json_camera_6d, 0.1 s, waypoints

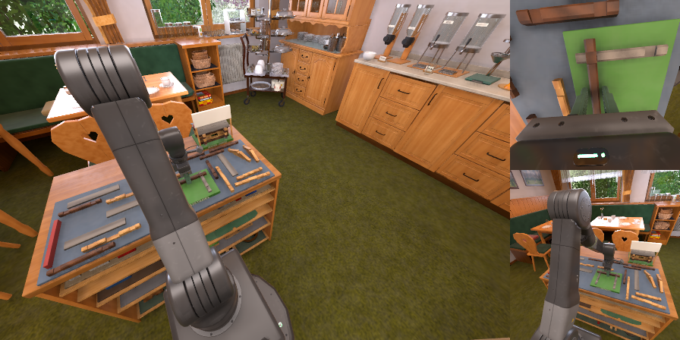R -310 43 819, 0 72 70, 52 60 -61, 26. Base. Camera 1402, 0 -72 -70
{"arm": {"position": [-0.310, 0.043, 0.819], "rotation": [0.854, -0.362, 0.374, 0.520, 0.596, -0.611], "gripper": 0.026}, "base": [0.000, 0.000, 0.000]}

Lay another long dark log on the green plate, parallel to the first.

{"arm": {"position": [-0.310, 0.038, 0.815], "rotation": [0.850, -0.371, 0.375, 0.527, 0.593, -0.609], "gripper": 0.026}, "base": [0.000, 0.000, -0.001]}
